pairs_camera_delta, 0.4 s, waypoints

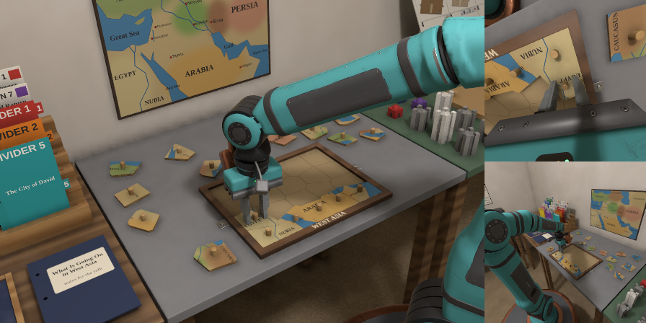R 28 113 1055, 6 83 55, -91 27 -31, 29. Camera 702, -6 -83 -55

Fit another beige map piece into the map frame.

position x=-16 y=-35 z=+1 rotation rx=+0.1 ry=+2.8 rz=+1.8 grip=-1
